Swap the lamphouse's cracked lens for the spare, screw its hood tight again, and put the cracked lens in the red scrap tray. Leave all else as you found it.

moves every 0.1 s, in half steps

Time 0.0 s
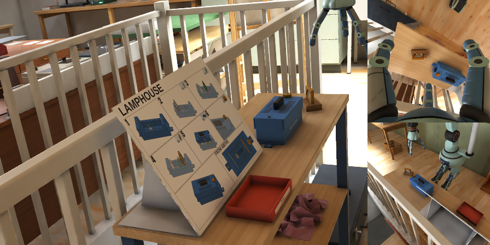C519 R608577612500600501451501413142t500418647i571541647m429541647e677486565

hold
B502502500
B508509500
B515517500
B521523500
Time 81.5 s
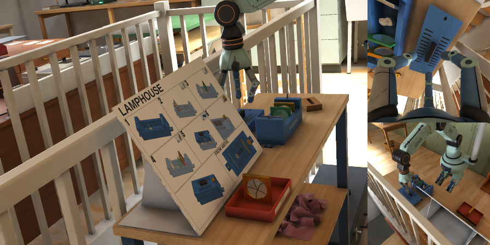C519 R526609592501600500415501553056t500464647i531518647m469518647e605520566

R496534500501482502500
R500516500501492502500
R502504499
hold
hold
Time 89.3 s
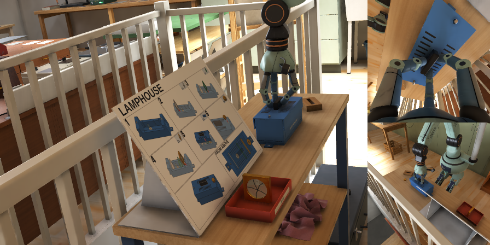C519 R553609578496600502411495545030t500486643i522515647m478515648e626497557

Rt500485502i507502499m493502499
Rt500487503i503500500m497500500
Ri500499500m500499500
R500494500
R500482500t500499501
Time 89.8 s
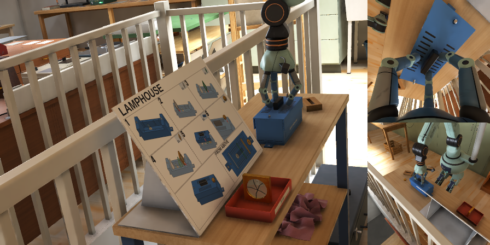C519 R553608578496600502411495545044t500471646i526516647m474516647e626497557

R501468502502498499500
R503460510502492499500
R506464527500480500500t500499500
R512480550499460498500
R518494568501444497500
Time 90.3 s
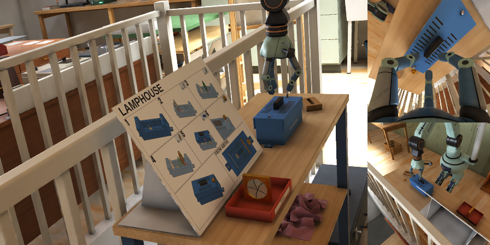C519 R555600586496600502403496524044t500470647i526515647m474515647e630495558

R520500581501436497500
R521500582501434497500
R523500581503434496500
R520500581501434497500
R519502579501434497500
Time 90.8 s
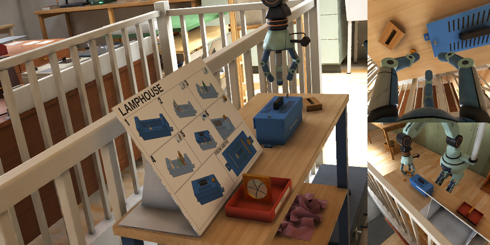C519 R561600608498600501407498464044t500470647i526515647m474515647e629498566

R519510574502436499500
R517522564502438499500
R514538549501444497500
R509556536502450499500
R506566522500458500500
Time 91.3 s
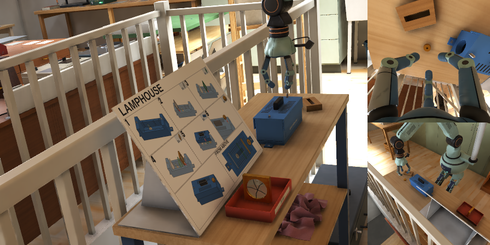C519 R565610623499600500438500421044t500470647i526515647m474515647e626504575

R503566510500466500500
R501562502502472499500
R500548500502482499500
R500532500500488500500
R500516500
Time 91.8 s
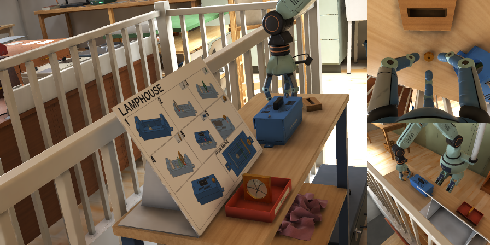C519 R565623623500600500454500411044t500470647i526515647m474515647e621510579

hold
hold
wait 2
R500512500t500501499i498499499m502499499
R500524500t500505499i494496498m506496498
R500528500t500505500i496497500m504497500
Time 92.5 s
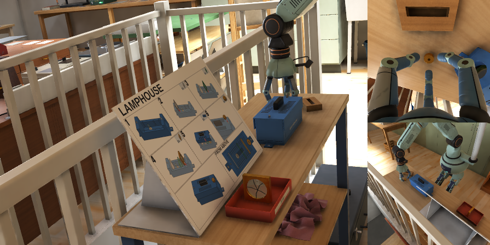C519 R565626623500600500455500411041t500471646i524514646m476514646e620512580

R502524499
R500514500t500502499i497498499m503498499
R500504500t500499500i499500500m501500500
Rt500500501
Rt500500501i501501501m499501501
Rt500504500i497498500m503498500
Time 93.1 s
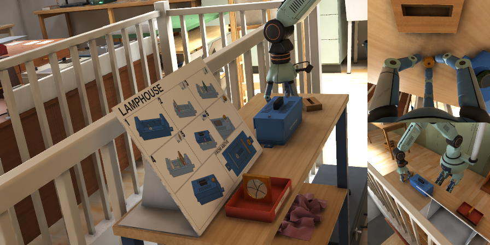C519 R565629623500600500455500411034t500475647i521512646m479512646e619513580

Rt500505500m504498500
Rt500505500i496497500m504498500
Rt500505500i496498500m504498500
Rt500505500i496498500m504498500
Rt500501500i499500500m501499500
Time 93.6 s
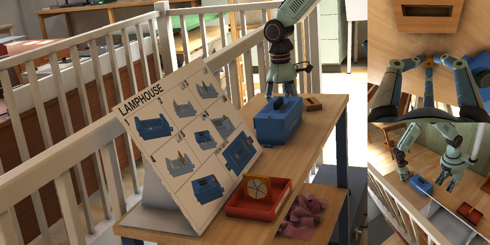C519 R565629623500600500455500411022t500481647i517510647m483510647e619513580

Rt500504498i495497497m505497497
Rt500508496i489494494m511494494
R500498500500498500500t500510495i487492493m513492493
R500484500500494500500i488493494m512493494
R499464498500490500500
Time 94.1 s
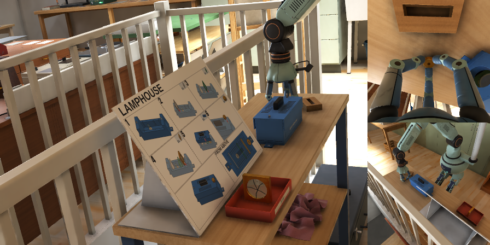C519 R565628623500600500457500410019t500483646i516509646m485509646e619512580

R500438500500484500500
R499418498500478500500
R501406493500468500500
R498406485500456500500
R497434470498446501500
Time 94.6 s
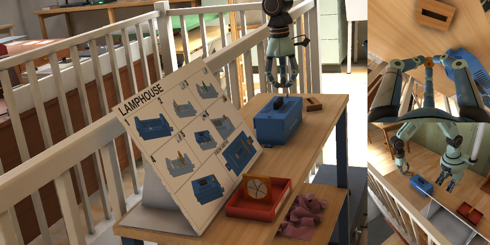C519 R565606622500600501482501402019t500483646i516509646m485509646e626503574

R496464456498438501500
R496484447500434500500
R497496445499434498500
R497500445499434498500
R497500446500434500500
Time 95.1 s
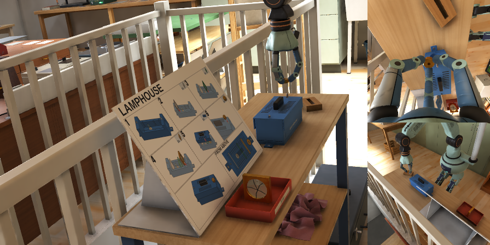C519 R564601608500600500542500409019t500483646i516509646m485509646e629498567

R498502451498440501500
R497506458498448501500
R498518471500466500500
R499526487500484500500
R500520496
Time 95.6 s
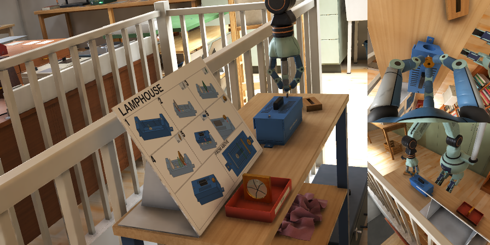C519 R563605598500600500574500433019t500483646i516509646m485509646e630497564

R500506500
hold
hold
hold
R500504500
R500508500
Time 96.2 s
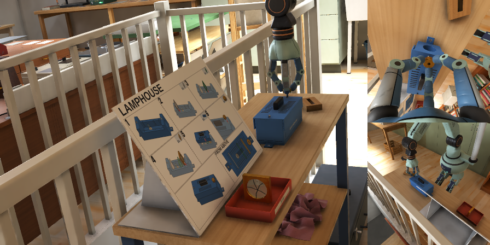C519 R563606598500600500574500433019t500483646i516509646m485509646e629497564

R500510500
R500510500
R500510500
R500512500
R500510500
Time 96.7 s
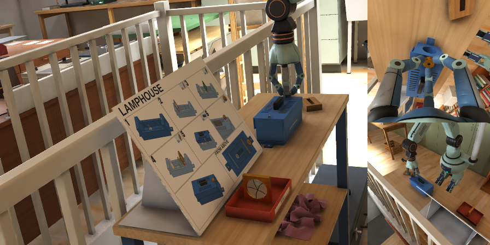C519 R563609598500600500574500433019t500483646i516509646m485509646e628498564

hold
R500500500
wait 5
R500500500500528500500
R500500500500562500500
R500500500500586500500
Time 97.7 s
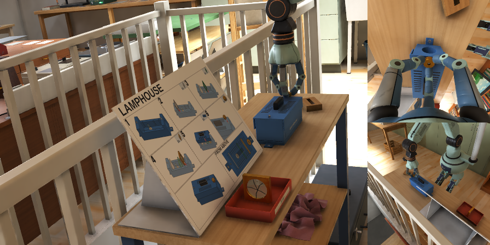C519 R563609598500600500557500418019t500483646i516508646m485509646e628498564

R500500500500598500500
R500500500499608498500i487495494m510492494
R500500500501608497500
R500500500501608497500
R500500500500610500500
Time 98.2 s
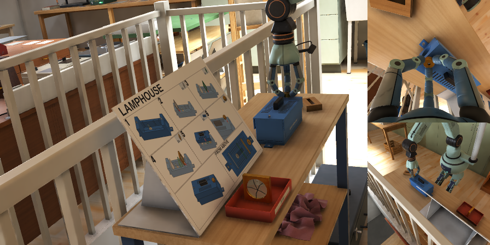C519 R563609598500600500464500407019t500483646i516509646m485509646e628498564

R500500500500608500500
R500500500502608499500
R500502500502606499500
R500500500500608500500
R500500500500610500500
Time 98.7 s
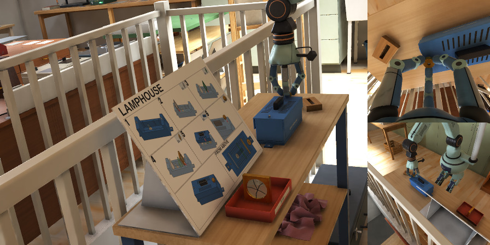C519 R563609598500600500402500482019t500483646i516509646m485509646e628498564

R498500501500606500500
R498500501500606500500
R500500500499608498500
R500500500499610498500
R500502500502608499500
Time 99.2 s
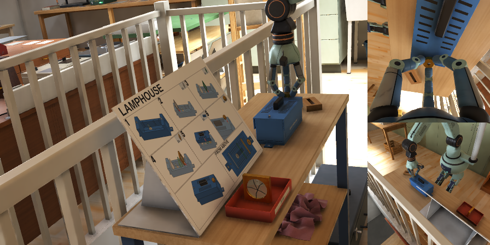C519 R563609598500600500433501574019t500483646i515509646m485509646e628498565

R500500500502606499500
R500500500500608500500
R500502500500610500500
R500500500502610499500
R500500500502608499500
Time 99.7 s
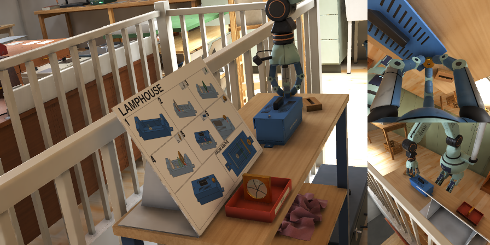C519 R563609598500600500518500598019t500483646i515509646m485509646e628498565

R500502500500608500500
R500500500500608500500
R500500500501608497500
R500502500501606497500
R500502500500606500500
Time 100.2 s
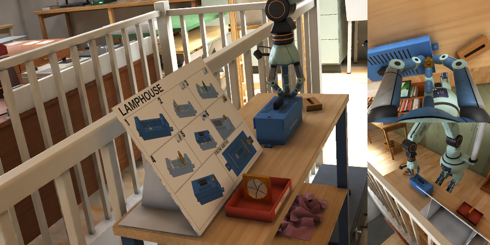C519 R563609598500600500596500527019t500483646i515509646m485509646e628499565

R500500500500592500500
R500500500502572499500
R500502500502542499500
hold
hold
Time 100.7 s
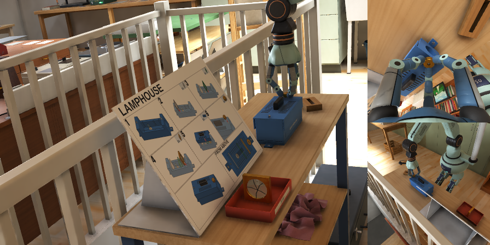C519 R563609598500600500596500473019t500483646i515509646m485509646e628498565

hold
R500500500500496500500t500505498i494497497m506496497
R500500500500486500500t500499500i499500500m501500500
R500502500498462501500t500498500i502501500m498501500
R500502500498436501500t500498500i502501500
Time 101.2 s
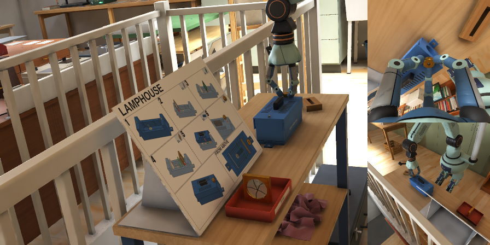C519 R563609598500600500599500487022t500481646i516510646m483509646e628498565

R500500500500410500500
R498500501500392500500
R498500501498384501500t500499500
R500500500498384501500m500501500
R501500502501384502500m500501500
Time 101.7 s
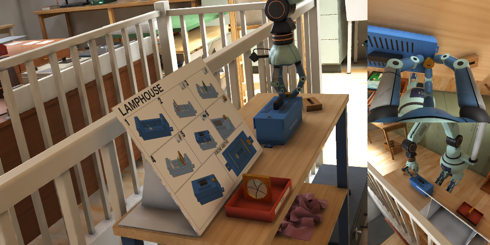C519 R563610598500600499574500567025t500480646i517510646m482510646e627499565

R500500500501386502500
R500500500498386501500
R500500500498384501500t500499500i501500500m499500500
R500500500500384500500
R500500500500384500500i502501501
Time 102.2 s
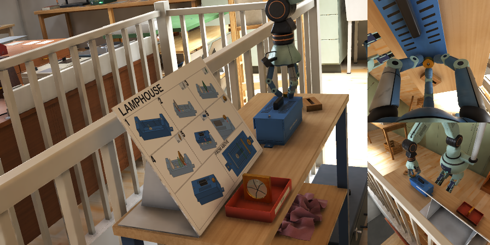C519 R563610598500600500463500593026t500478646i518510646m481511646e628498565

R500500500498386501500m499501501
R500500500498384501500t500499501
R500500500500384500500
R500500500500384500500
R500500500498384501500
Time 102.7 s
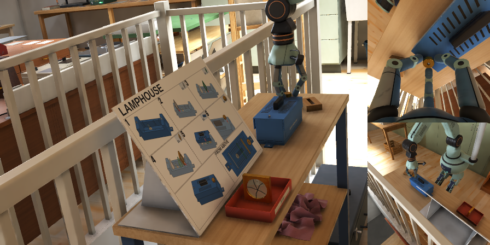C519 R563610598500600500401500511029t500477647i519511647m480512647e628498565

R500500500498384501500
R500500500500382500500
R500500500501386502500
R500500500499384503500
R500500500500384500500
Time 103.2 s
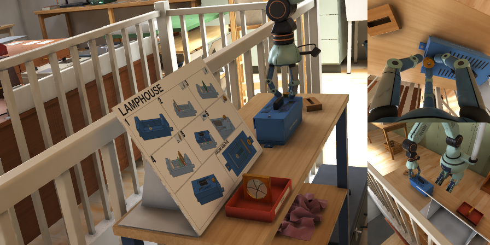C519 R563610598499600500436500423029t500477647i519511647m480512647e628498565

R500500500500386500500
R500500500500384500500
R500500500500386500500
R500500500498386501500
R500500500498400501500
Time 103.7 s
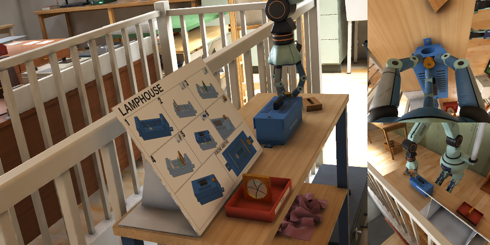C519 R563610598500600500548500412029t500477647i519511647m480512647e628499565

R500500500501422502500
R500500500501456502500
R500500500500484500500
hold
R500500500
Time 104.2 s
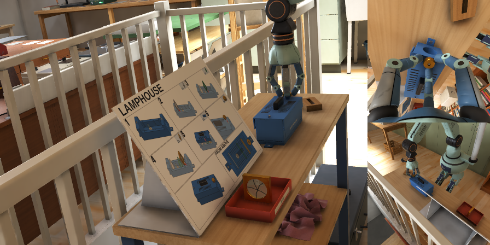C519 R563610598500600500577500436029t500477647i519511647m480512647e628499565

Rt500506500i496498500m505497500
R500500500500504500500
R500500500500510500500t500506500i495497500m505497500
R500500500500514500500t500503498i497498498m503498498
R500500500500520500500t500505497i493496496m507495496
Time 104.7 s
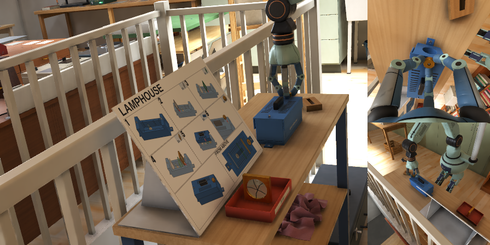C519 R563610598500600500572500430021t500482647i517509647m484510647e628498565

R500500500500540500500t500507496i491495495m509494495
R500500500500562500500m509494495
R500498500500582500500i491496496
R500498500500598500500t500507497i490496495m509493495
R500498500502604499500t500508496i488495494m510493494
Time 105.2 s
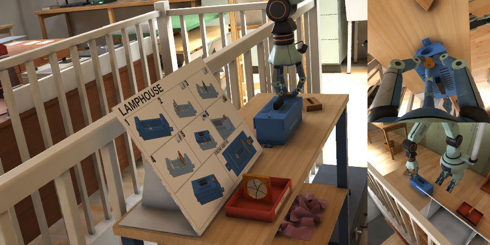C519 R563610598499600500518500402020t500483646i516508646m485510646e628498565

R500498500501606497500t500509496i487495494m511492494
R500498500499608498500t500510495i486494493m512491493
R500498500500608500500
R500498500502606499500
R500498500502606499500
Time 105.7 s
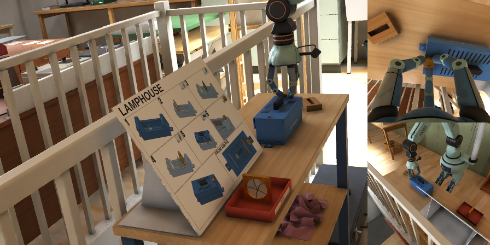C519 R563610598500600501420500440019t500483646i516508646m485509646e628498565

R500498500500606500500
R500498500500606500500
R498498501500608500500
R498498501500608500500
R500498500500606500500
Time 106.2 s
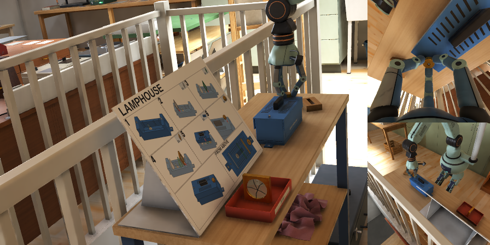C519 R563610598500600500406500535019t500483646i516508646m485509646e628498565

R500498500502608499500i486496494m511492494
R498498501502608499500
R498498501500606500500
R500498500500608500500
R501498502500606500500
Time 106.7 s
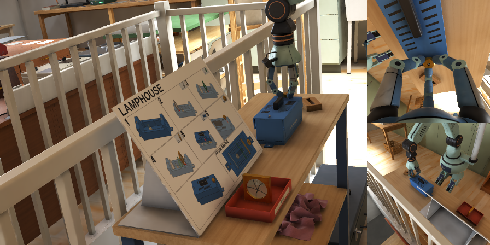C519 R563610598500600500481500598019t500483646i515509646m484508646e627499565

R501498502500606500500
R500498500500606500500
R500498500502606499500i488494494
R500498500501606497500
R500498500500608500500
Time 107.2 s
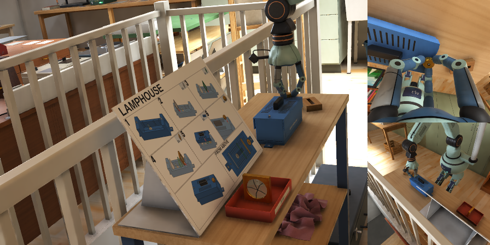C519 R563610598501600500572500569019t500483646i515509646m484508646e627499565

R501498502500608500500
R500496500500608500500
R500498500502602499500
R500498500502592499500
R500496500500572500500
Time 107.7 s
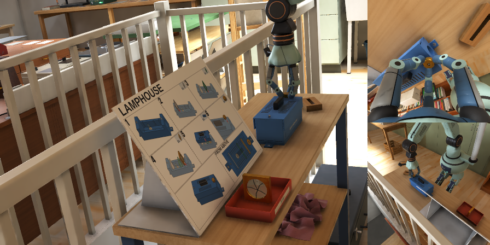C519 R563610598500600500599500484019t500483646i515509646m484509646e628499565

R500496500500542500500
Rt500508497i490496495m510493495
R500498500500502500500t500506497i492497496m508494495
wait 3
R500496500
hold
hold
R500496500500496500500t500505498i493497497m507496497
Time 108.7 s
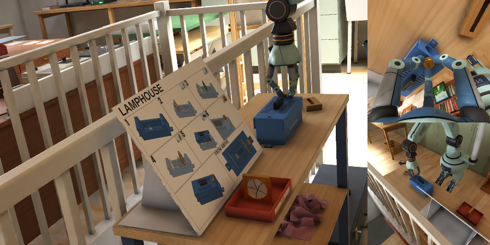C519 R563610598500600500596500472020t500482646i516509646m484509646e628498565

R500496500500486500500t500502499i498499499m502499499
R500496500500462500500t500499500i501500500m499501500
R500496500500436500500t500497500i503501500m498502500
R500498500500410500500
R500500500498392501500
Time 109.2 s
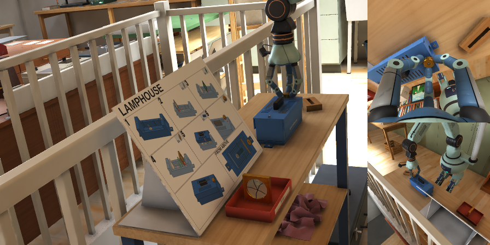C519 R563609598500600500598500519025t500480646i518510646m482510647e628498565

R500500500498386501500t500499500m499500500
R500500500498382501500t500499500i501501500m499500500
R500500500500384500500t500499500
R500502500501384502500t500499500m499501500
R500500500498384501500
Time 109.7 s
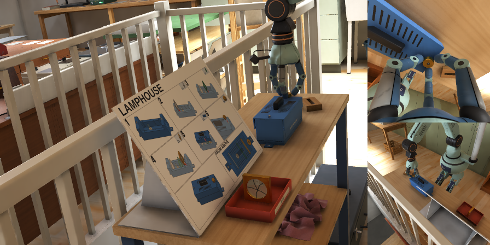C519 R563609598500600500539500592028t500478646i519511646m481511647e628498565

R500500500498384501500
R500500500498386501500
R500500500500386500500
R500500500500384500500t500499500
R500500500498386501500
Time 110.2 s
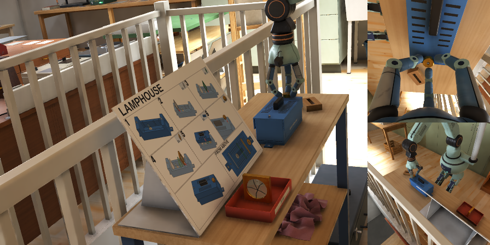C519 R563609598500600500428500570029t500478646i519511646m480511647e628498565

R500500500498384501500
R500500500500384500500
R500500500500386500500
R500500500498386501500
R500500500498382501500
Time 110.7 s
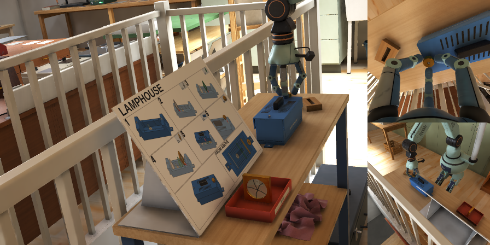C519 R563609598500600500402500479029t500477646i519511646m480511647e628498565

R500500500501384502500
R500500500501384502500
R500500500500384500500
R500500500498386501500
R500500500498386501500
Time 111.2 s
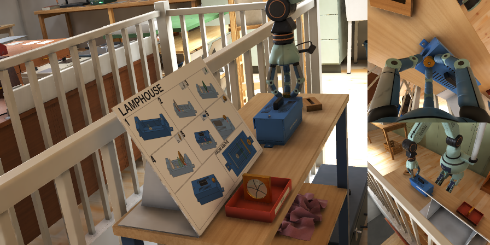C519 R563609598499600500485500401029t500477646i519511646m480511647e628498565

R500500500500384500500
R500500500500388500500
R500500500500400500500
R500500500501422502500
R500500500499454503500
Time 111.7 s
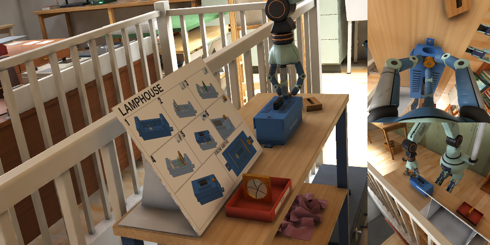C519 R563609598500600500572500431029t500477646i519511646m480511647e628498565

hold
hold
hold
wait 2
R500502500
hold
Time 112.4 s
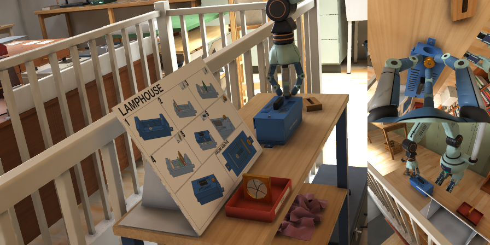C519 R563610598499600500576500435029t500477646i519511646m480511647e628498565

hold
hold
R500500500502504499500t500504500i496498500m504497500
R500500500502508499500
R500500500500512500500m504497500
R500500500500520500500t500504500i501500500m504498500
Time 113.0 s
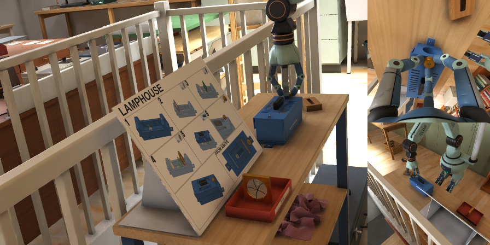C519 R563610598500600500573500431023t500481646i517510647m483510647e628498565

R500500500500540500500t500501499i496498498m504498498
R500500500500562500500t500505498i491495496m509495495
R500500500499582498500t500508496i486493493m513492492
R500500500499598498500t500509496m512491493
R500500500500606500500
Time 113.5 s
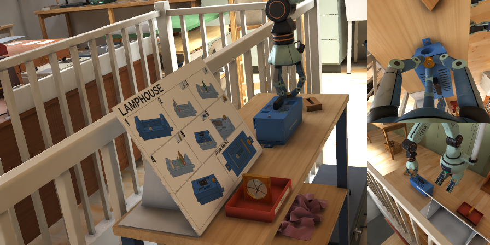C519 R563610598500600500517500402019t500482646i516508646m485509646e628499565

R500498500502606499500m511492494
R500498500502606499500
R500498500500606500500
R500498500500608500500
R500498500499606498500
